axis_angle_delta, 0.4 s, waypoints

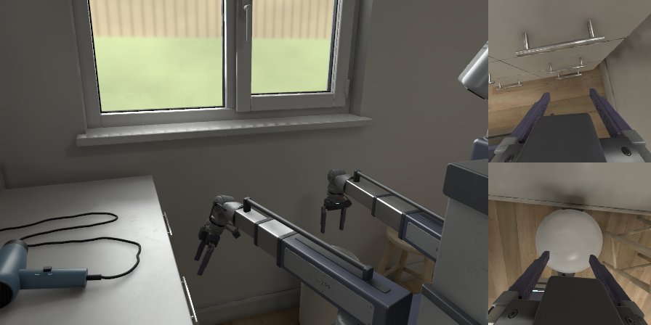R 732 -171 23, 0 0 -100, 0 -100 0, 80. L 616 434 42, 3 39 -92, 100 -9 0, 80. Camera -499 645 793, 90 -30 -32, -32 -95 1

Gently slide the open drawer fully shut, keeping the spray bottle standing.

done
